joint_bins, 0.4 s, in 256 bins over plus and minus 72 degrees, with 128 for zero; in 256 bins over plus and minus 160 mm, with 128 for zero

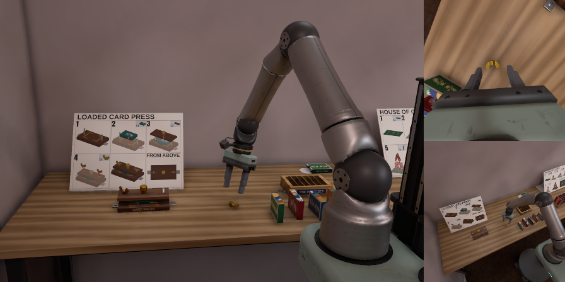R joints 76 39 3 106 18 42 -126, 224 -457 828, 21 14 -97, 61 -79 1, 56. Torso joints 494. Base. Camera 451 680 1334, -12 -95 -28, -99 13 1

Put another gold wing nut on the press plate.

130 130 128 129 128 126 126 131 128 128 128 128
